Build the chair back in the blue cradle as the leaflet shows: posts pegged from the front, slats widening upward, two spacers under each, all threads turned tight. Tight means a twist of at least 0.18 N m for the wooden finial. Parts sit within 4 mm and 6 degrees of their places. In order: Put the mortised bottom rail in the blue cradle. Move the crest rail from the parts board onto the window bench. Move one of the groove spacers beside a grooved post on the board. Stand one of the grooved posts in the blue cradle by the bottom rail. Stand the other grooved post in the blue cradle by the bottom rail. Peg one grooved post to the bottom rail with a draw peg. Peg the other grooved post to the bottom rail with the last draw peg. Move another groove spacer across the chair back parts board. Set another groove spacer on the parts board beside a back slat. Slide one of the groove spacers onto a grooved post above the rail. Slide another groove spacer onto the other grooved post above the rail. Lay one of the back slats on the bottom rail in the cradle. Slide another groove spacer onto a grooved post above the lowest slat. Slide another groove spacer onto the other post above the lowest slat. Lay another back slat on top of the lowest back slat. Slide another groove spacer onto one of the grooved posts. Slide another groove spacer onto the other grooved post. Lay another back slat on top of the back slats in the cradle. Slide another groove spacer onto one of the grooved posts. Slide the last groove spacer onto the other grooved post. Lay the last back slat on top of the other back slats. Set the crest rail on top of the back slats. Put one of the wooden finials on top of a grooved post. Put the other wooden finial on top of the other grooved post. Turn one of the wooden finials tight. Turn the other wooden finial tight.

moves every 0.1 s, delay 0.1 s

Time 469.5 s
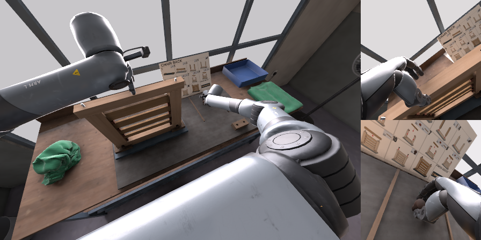C555 R547675415498600499493501600024t517526624i525566625m506566624r487542557e578586315 L452575343502600501540500408056t517490624i527418625m506417625r484417621e391548264 E476555

R500488500 L491480504
R500481500e513488501 L485467507
R499478499e514486501 L480459508
R500479500e511488501 L477453509
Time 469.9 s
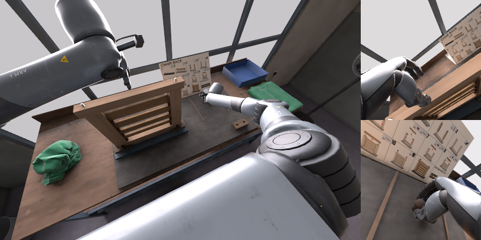C555 R547670415499600499493501600024t517526624i525566625m506566624r487542557e581583315 L449567345502600501540500408056t517490624i527418625m506417625r484417621e391545264 E476555

R499484499e508491500 L475452510
R494484499500498500500e507491500 L472453510
R486480497501495501500e508489500 L470455510
R478472495501491502500 L467457508
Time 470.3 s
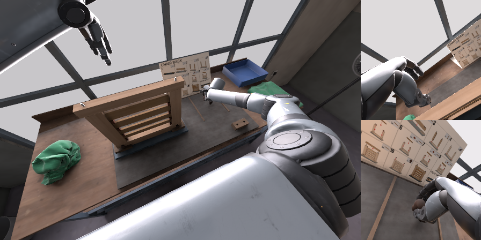C555 R546662414499600500492500600024t517526624i525566625m506566624r487542557e585579315 L438546349502600501540500408056t517490624i527418625m506417625r484417621e391536263 E476555

R472464492501488502500 L463461506
R468458490501487502500 L458470503
R467456488501486503500 L455482500501501499500
R467457486501485503500 L454499495502502498500
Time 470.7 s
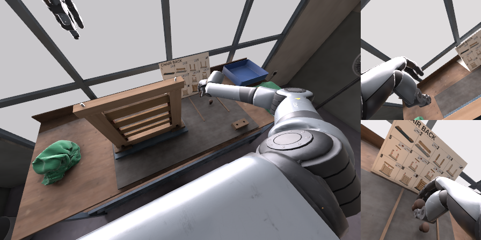C555 R534648411496600501476498597024t517526624i525566625m506566624r487542557e589571315 L422530351502600501540500408056t517490624i527418625m506417625r484417621e390530261 E476555

R468457484501485503500 L455515490502503497500e479511472
R468457483501486502500 L462530485502503497500
R468457481501486502500 L469539482502503497500
R469458480501485503500 L476544481501503497500
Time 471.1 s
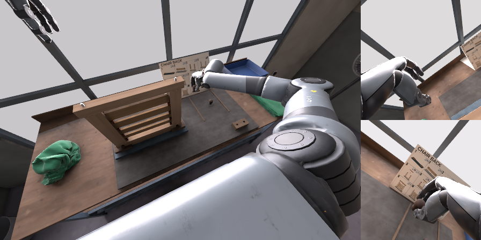C555 R521629405492600503456494590024t517526624i525566625m506566624r487542557e593562315 L404535348506600503536501407056t517490624i527418625m506417625r484417621e382534250 E476555

R470459479501484503500e503478501 L480546480501503497500
R470459478501485503500 L484548479501503498500
R469460476501485503500 L486549478501503498500
R469461474501484503500 L488549478501502498500
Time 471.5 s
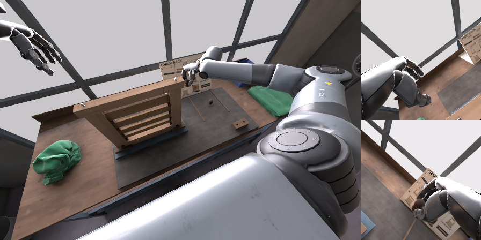C555 R508612396488599503437490577024t517526624i525566625m506566624r487542557e595554315 L395555339510599505532502405056t517490624i527418625m506417625r484417621e375544233 E476555

R469462473501484503500 L489549477501502497500
R468464472501484503500 L491549476501502497500
R468466471501484503500 L493550475500502498500e501496463
R467467470501484503500 L494549475501502498500e503492466
